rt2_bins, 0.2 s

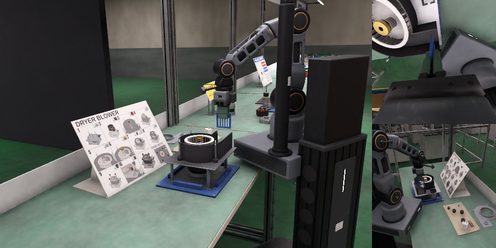R 144 275 232, 0 1 -100, 53 -85 0, 3. Base. Camera -864 1072 550, 82 -50 -26, -53 -85 -3

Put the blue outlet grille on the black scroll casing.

0 128 128 122 128 128 128 255 128 128 128
